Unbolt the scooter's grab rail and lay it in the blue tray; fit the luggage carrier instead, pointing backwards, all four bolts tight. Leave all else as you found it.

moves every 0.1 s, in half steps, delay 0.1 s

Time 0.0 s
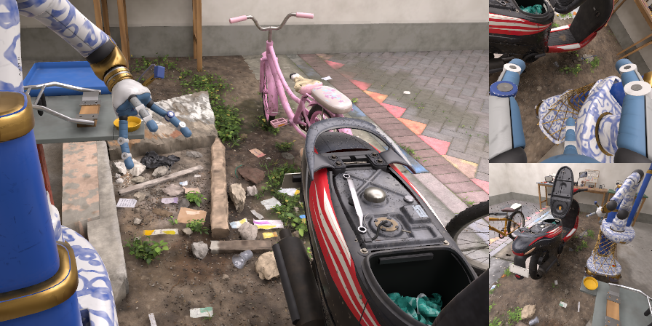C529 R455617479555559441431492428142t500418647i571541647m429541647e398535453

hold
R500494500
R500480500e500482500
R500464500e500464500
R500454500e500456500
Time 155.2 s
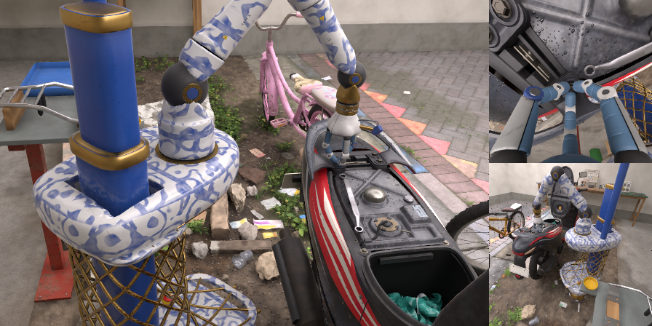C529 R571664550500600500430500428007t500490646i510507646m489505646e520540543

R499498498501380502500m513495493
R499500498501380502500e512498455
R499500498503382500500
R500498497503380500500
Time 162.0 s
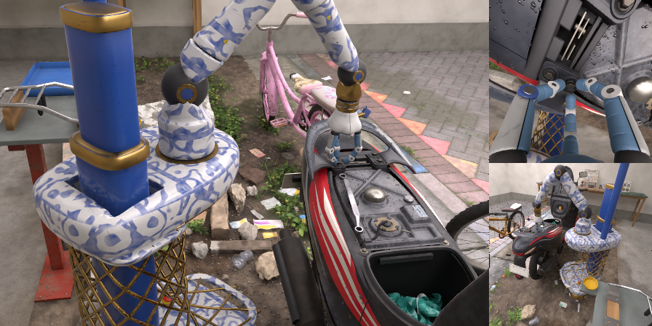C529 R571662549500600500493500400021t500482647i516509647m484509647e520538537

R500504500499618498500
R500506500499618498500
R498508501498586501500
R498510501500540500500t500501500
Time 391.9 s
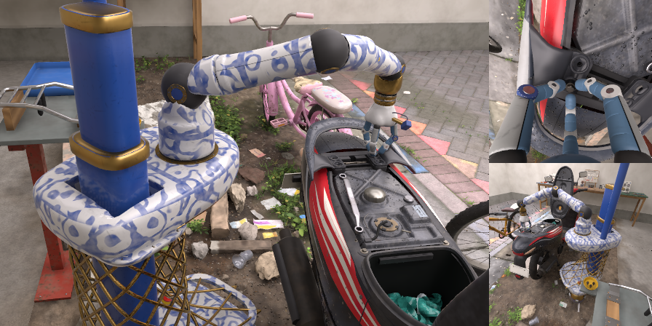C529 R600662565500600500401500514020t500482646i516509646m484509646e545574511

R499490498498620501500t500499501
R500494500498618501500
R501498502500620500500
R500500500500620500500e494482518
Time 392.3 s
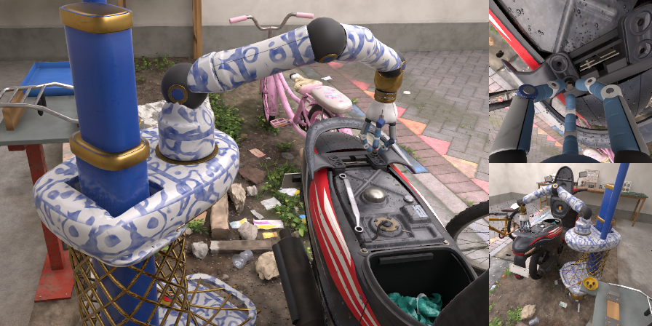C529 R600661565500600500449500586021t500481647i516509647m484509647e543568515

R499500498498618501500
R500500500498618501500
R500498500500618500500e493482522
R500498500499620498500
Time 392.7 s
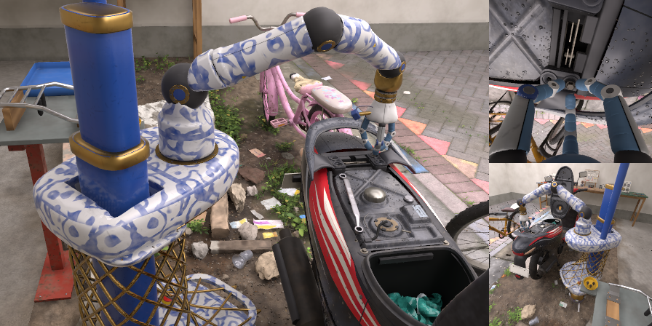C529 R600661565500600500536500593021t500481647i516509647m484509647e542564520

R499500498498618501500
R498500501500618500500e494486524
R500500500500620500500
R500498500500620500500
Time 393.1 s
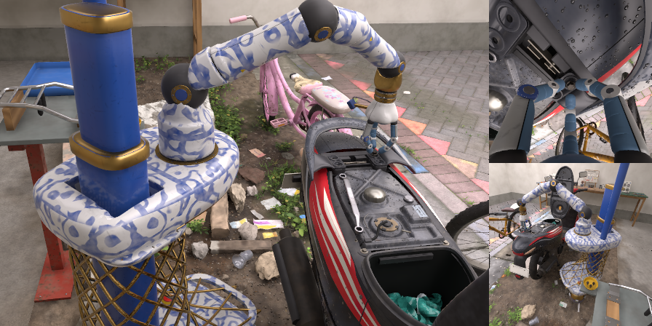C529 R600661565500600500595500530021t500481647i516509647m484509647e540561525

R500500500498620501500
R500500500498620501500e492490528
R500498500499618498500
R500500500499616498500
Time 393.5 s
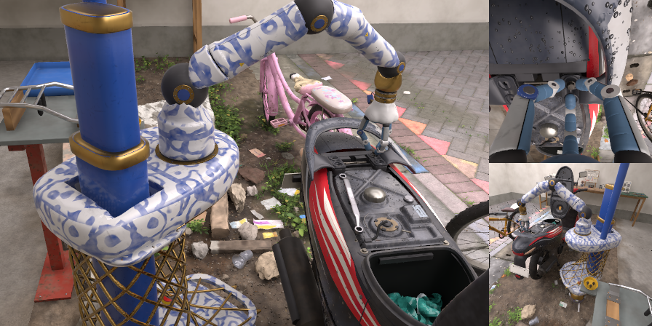C529 R600661565500600500583500444021t500481647i516509647m484509647e538558532

R500500500500620500500
R500500500500620500500e491494526
R500500500498618501500
R500502500498620501500
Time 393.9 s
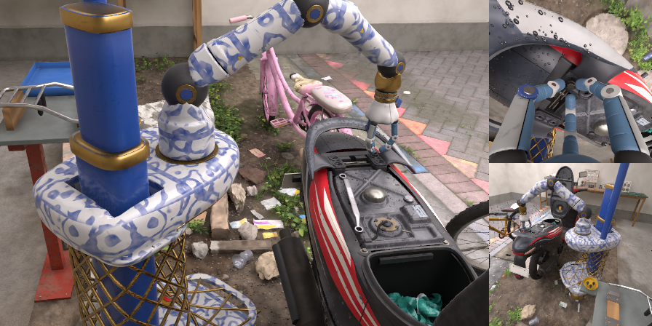C529 R600661565500600500497500400021t500481647i516509647m484509647e536557538

R500502500499618498500
R500504500499618498500e492498528
R500506500497608500500
R499510498498566501500
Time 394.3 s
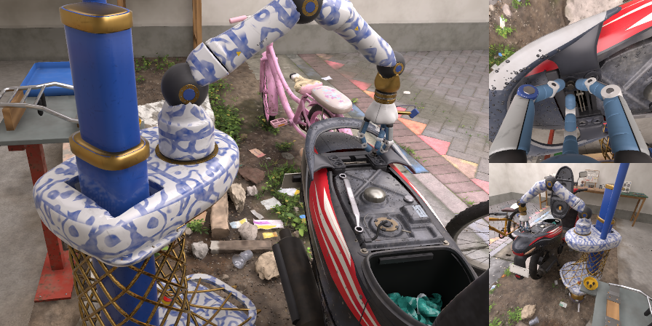C529 R600662565500600500428500431021t500481647i516509647m484509647e534557545

R498508501t500504500i497499500m503498500
Rt500506500i495498500m504498500
Rt500506500m504498500
Rt500503500
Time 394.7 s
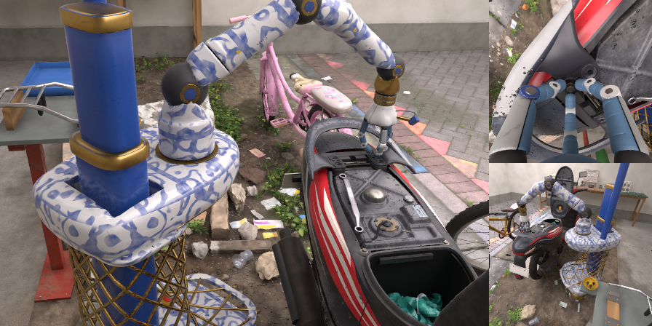C529 R600663565500600500416500445014t500485647i513508647m487508647e534558546

R499500498t500504497i495497497m505497497
Rt500507496i491495495m509495495
R500500500500488500500t500505497i495497497m505497497
R500498500500446500500t500506497i495496497m505497497
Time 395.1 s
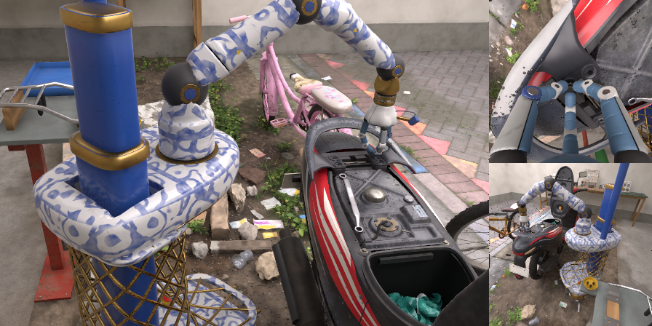C529 R600663565500600500422500438010t500487646i511507646m489506645e534558546

R500498500502404499500t500507497i493495496m506497497
R500498500502384499500t500508496i492494495m508496496e508500464
R500498500500380500500t500509496i491493494m509495495
R500498500501380502500t500509495i489492493m510494494
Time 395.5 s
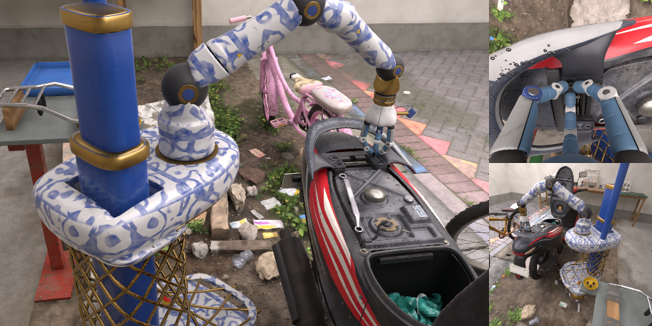C529 R600663565500600500485500401009t500488646i511506646m490506645e536558540

R500498500501382502500t500510495m511494494
R500498500502382499500m510493494e510504465
R500498500502382499500
R500498500501380502500t500509496
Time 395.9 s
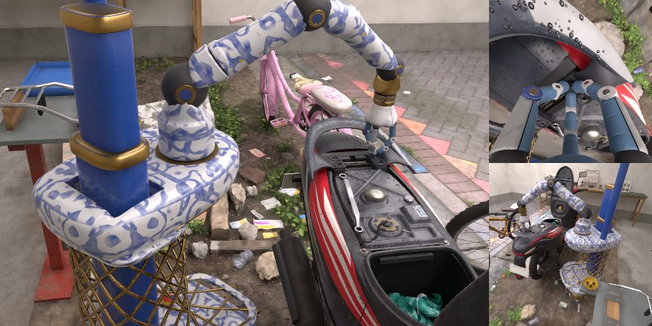C529 R600663564500600500575499434008t500488646i511506646m490506645e538559533

R500498500501382502500
R500498500501380502500e511514467
R498498501502380499500
R498498501502380499500
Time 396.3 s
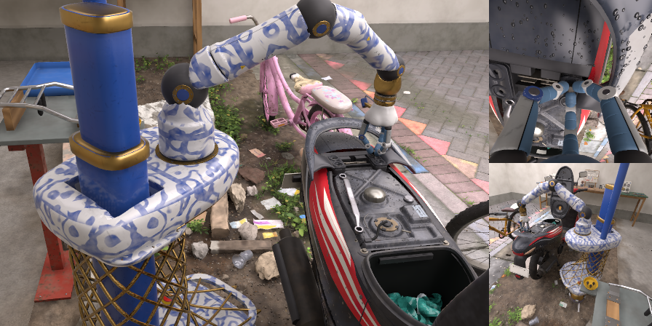C529 R600663564500600500600500507008t500488646i511506646m490506645e540562526

R498498501500382500500
R498498501501382502500e511520470
R498498501501382502500
R498498501500382500500
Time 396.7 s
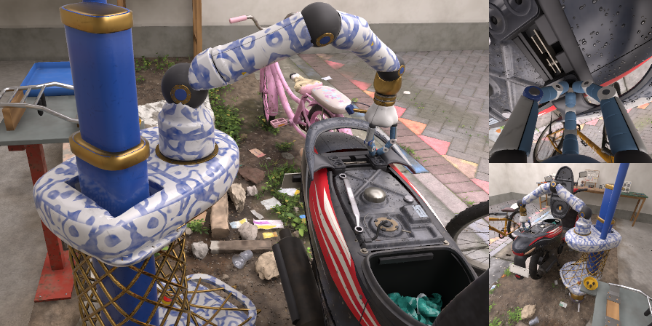C529 R600663565500600500557500582008t500488646i510506645m490506645e542565520

R497498500500380500500e507520475
R499498498500382500500
R499498498500382500500
R497498500500382500500
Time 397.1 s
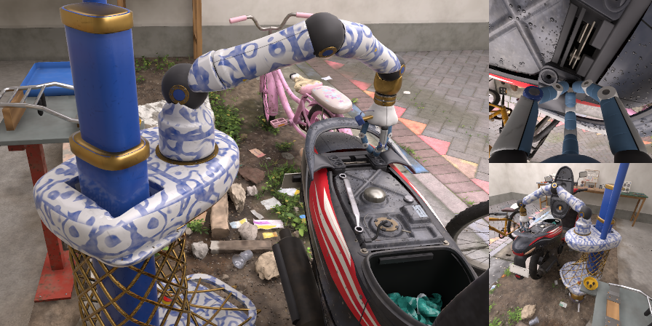C529 R600663565500600500471500596008t500488646i510506645m490506645e544569516

R497498500501382502500e507522478
R499496498501380502500
R499498498500380500500
R499498498502380499500e506522482
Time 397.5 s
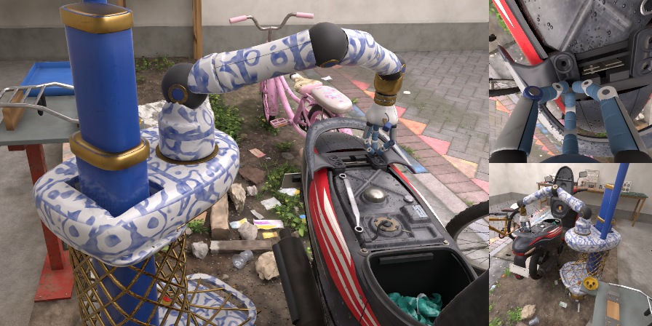C529 R600663565500600500407500537008t500488646i510506645m490506645e545574512

R499498498502392499500
R499498498500434500500
R500498500500478500500
hold
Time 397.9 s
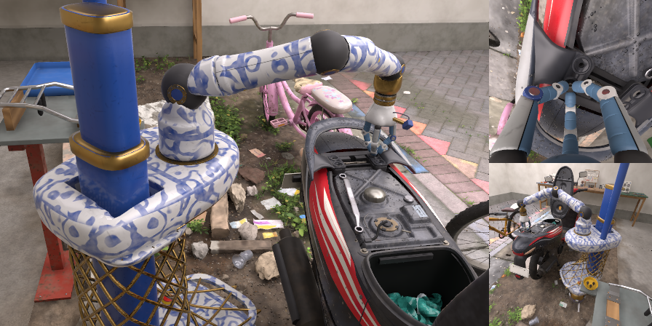C529 R600663565500600500401500487008t500488646i510506645m490506645e546576510

Rt500508496i491495495m508494495
Rt500504498i495497498m504497498
Rt500501499i499499499m501499499
Rt500499500i501500500m499500500
Rt500499500i501501500m499500500
Rt500498500i501501500m499501500
Rt500498500i502501500m498501500
Rt500497500i503501500m497502500
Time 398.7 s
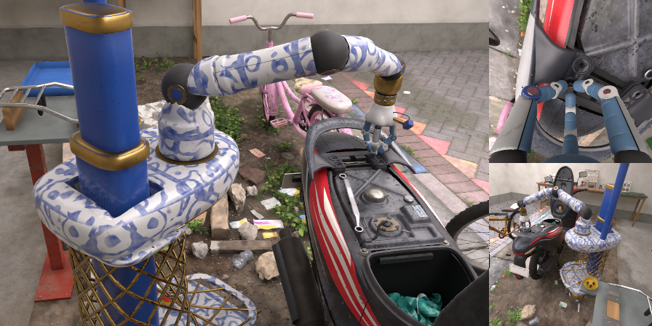C529 R600663565500600500401500487013t500485647i512507646m488507646e546576510

Rt500497500i502501500
Ri502501500
Rt500498500i501501500
R498498501500510500500i501501500m499500500
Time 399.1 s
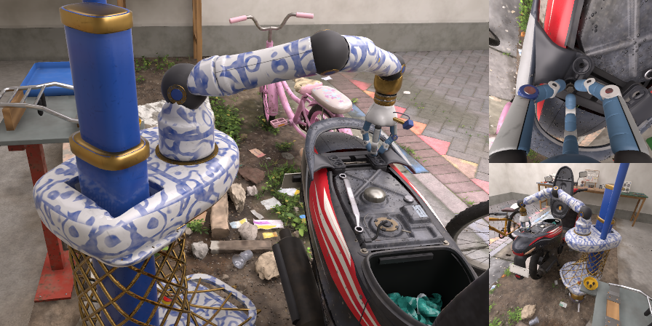C529 R600663565500600500401500487019t500482647i515508646m485509646e546576510

R498494501500554500500e498490504
R500490500498598501500
R500488500498616501500
R500490500500618500500i501501501e493476514
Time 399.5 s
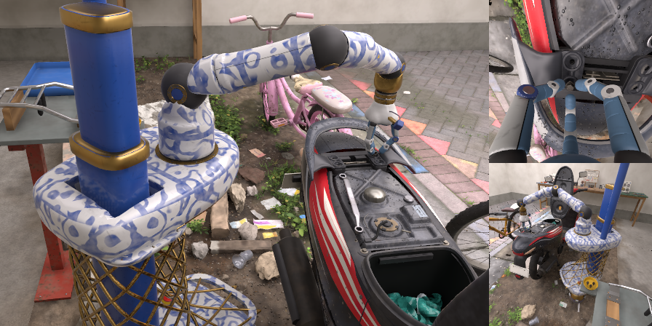C529 R600661565500600500411500546020t500481647i515509646m485509646e545572512

R499494498500620500500e493480514
R500498500498618501500
R500500500498620501500
R500500500500618500500e494482518
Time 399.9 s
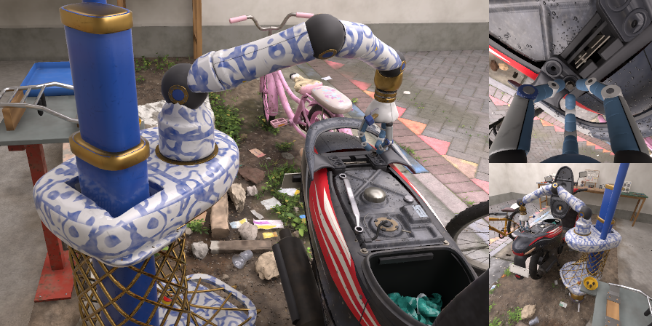C529 R600661565500600500480500598021t500481647i516509647m485509646e543568516

R500498500500620500500
R500500500498620501500
R500500500498620501500
R500500500500618500500e491484521
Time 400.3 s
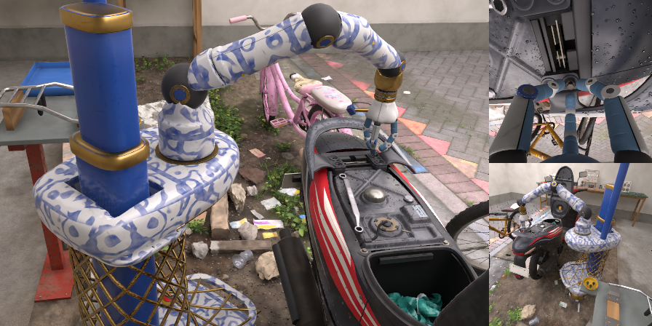C529 R600661565500600500564500576021t500481647i516509647m485509646e541564521

R500498500499620498500
R499500498498620501500
R498498501500616500500e491486523
R500500500500618500500
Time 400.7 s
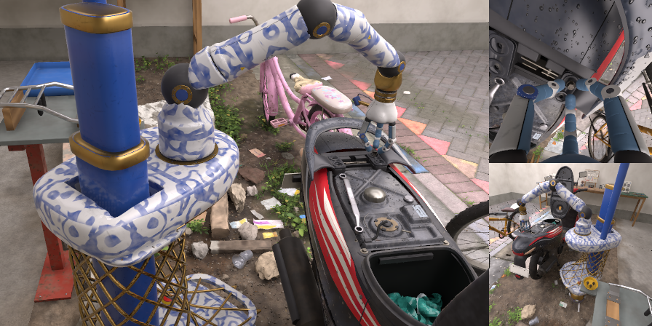C529 R600660565500600500599500486021t500481647i516509647m485509646e539560527

R500500500500618500500
R500500500497618500500
R500500500497620500500e492492528
R500498500500620500500
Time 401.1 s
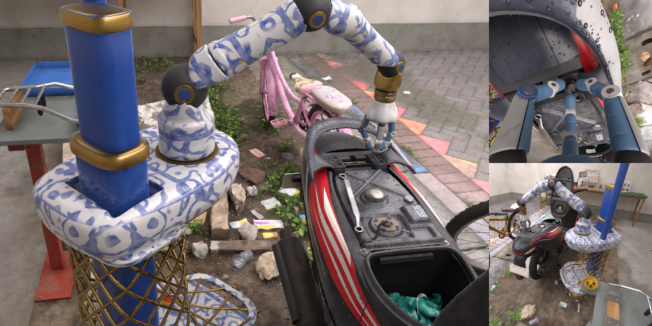C529 R600661565500600500551500414021t500481647i516509647m485509646e537558533

R500498500500620500500
R498500501499618498500
R500502500497618500500
R500504500500618500500e492500528
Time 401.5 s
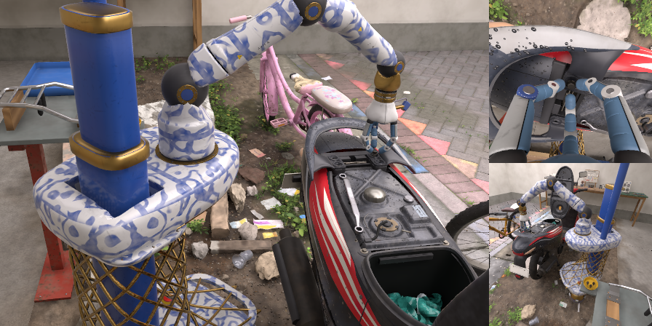C529 R600661565500600500475500403021t500481647i516510647m485509646e535557540

R500506500500618500500
R499506498499606498500
R498508501497566500500
R500508500t500503500i496498500m502499501
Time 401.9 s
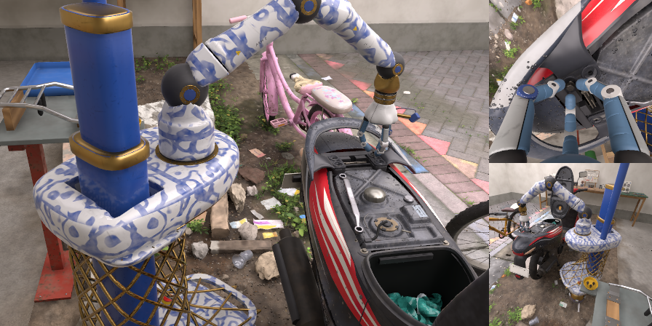C529 R600662565500600500417500444021t500481647i516509647m485509646e534557546

R500504500500502500500t500505500i495497500m503498501
Rt500505500m504498500
Rt500505500i496497500m505497500
Rt500503498i495497497m505497497
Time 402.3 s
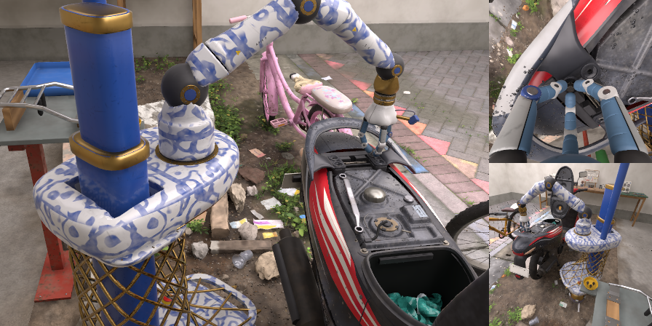C529 R600663565500600500416500445012t500486647i512507647m488507647e534557546

Rt500506496i491495494m508496495
R500500500500488500500i491495494
R500498500500446500500t500507497i490494495m507496496
R500498500501404502500i491494495
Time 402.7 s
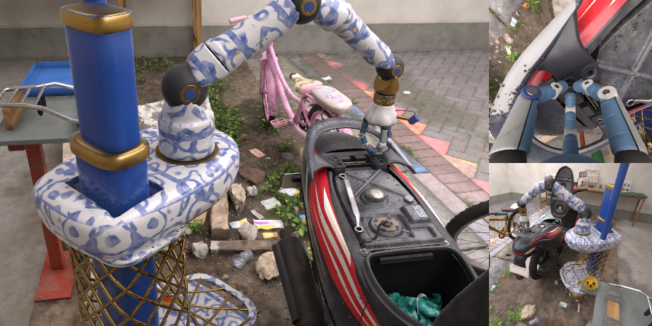C529 R600663565500600500427500431009t500487646i511507646m490505645e534557545

R500498500501384502500m508496496
R500498500502380499500t500507497i491491494m509497496
R500498500502380499500t500508496i491490493m511497494
R500498500501380502500i490489493m512497494e513506463
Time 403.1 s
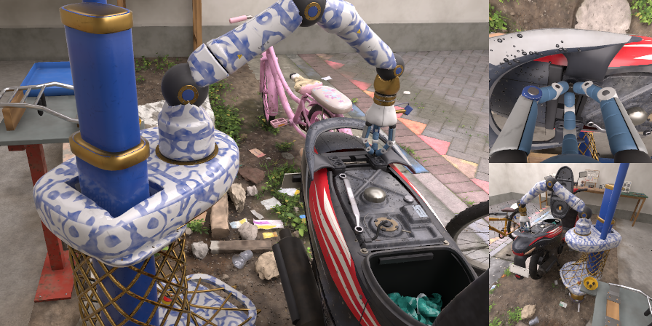C529 R600663564501600500506500400008t500488646i509508646m490504645e536558539

R500498500501380502500
R500498500503380500500t500508496i490489493
R498498501502382499500
R498498501500380500500e509510468
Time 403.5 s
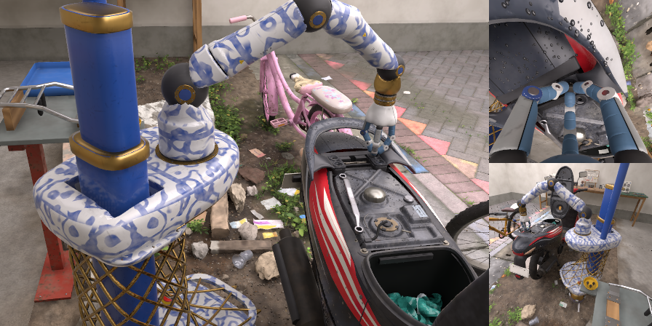C529 R600663564500600500583500444008t500488645i509508646m490505645e538559532

R498498501500382500500
R500498500501380502500i490488493m512497494
R498498501501382502500
R498500501500382500500e511518470
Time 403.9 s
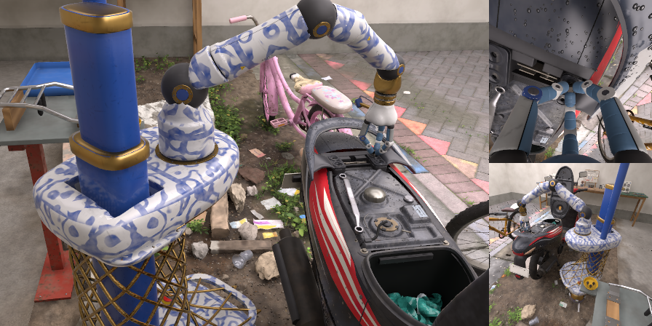C529 R600663565500600500596500528008t500488645i510507646m490505645e540562526

R498500501500380500500
R500500500501380502500
R498500501501382502500
R498500501500382500500
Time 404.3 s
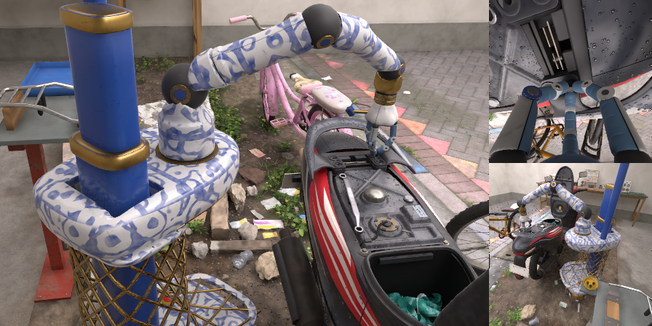C529 R600663565500600500527500596008t500488646i510506646m490505645e542566520

R500498500500382500500e507520475
R499498498500380500500
R499498498503382500500
R498496501503380500500
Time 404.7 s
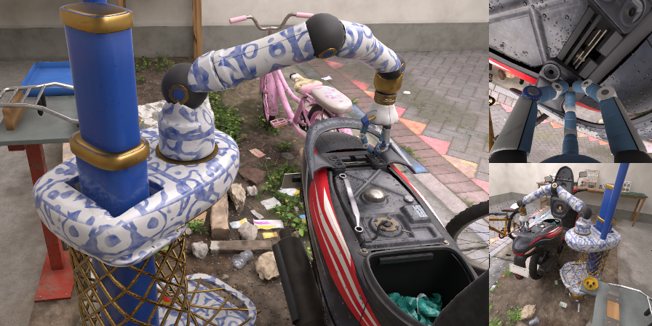C529 R600662565500600500451500587008t500488646i511506646m491505645e544570515

R500492500500380500500e506520479
R500488500500380500500e506522479
R502486499500382500500e503516482
R500484500502392499500i489489491m510497495e501510486
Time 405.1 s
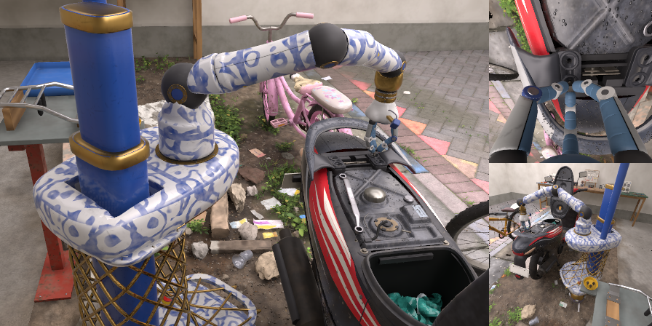C529 R600660565500600500400500506008t500488646i511506646m491505645e545574511

R500482500502436499500e499502490
R500482500500478500500
R500488500
hold
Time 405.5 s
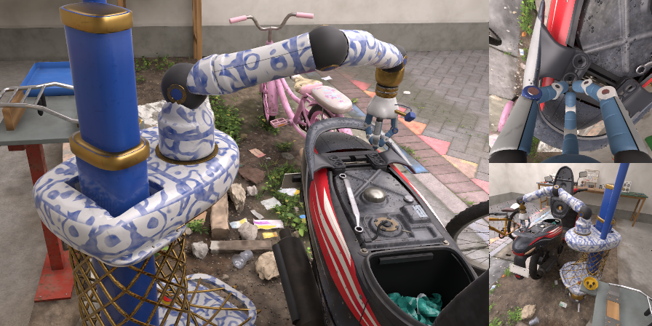C529 R600657565500600500401500487008t500488646i511506646m491505645e545574510

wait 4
R500500500
hold
hold
R494490502500510500500
R484476506502520499500
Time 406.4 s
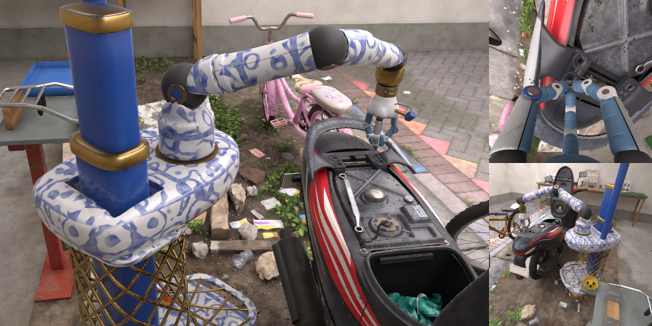C529 R600656565500600500400500490008t500488646i511506646m491505645e544573510

R470460508503524495500t500509495i488490492m509496496
R457450511505526488500
R435446517510526481500
R418450521516528476500e431408467
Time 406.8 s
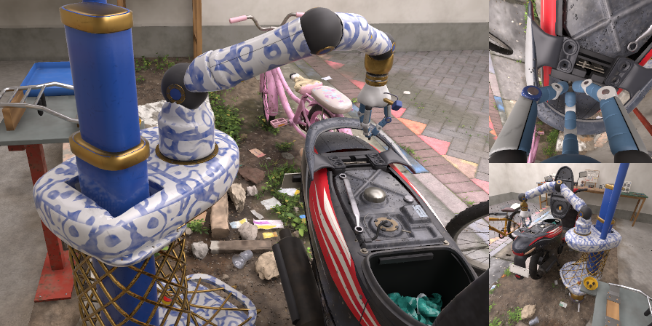C529 R591646568510599504401510510008t500488645i511506646m491505646e536559505

R404466527520528477500e427412476
R397480537523528480500e422414496
R399488548525528483500e425422520
R402492558528528486500e428430542
